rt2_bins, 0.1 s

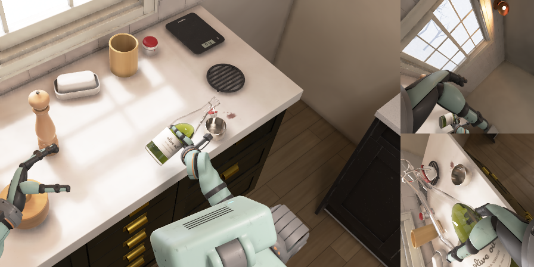R 528 -407 120, 100 -9 2, -2 -45 -89, 80, tips 13 -8 103, 17 89 104, 3 81 106. L 381 72 530, -30 -95 8, -95 30 -3, 81, tips 13 10 103, 18 -89 104, 3 -89 105. Camera -145 293 1376, 39 -48 -79, -66 -74 12

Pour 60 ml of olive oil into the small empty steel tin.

0 133 128 124 139 126 121 55 128 128 128 128 128 128 128 128 128 128 128 128 128 128 128 0 128 128 128 128 128 128 128 128 128
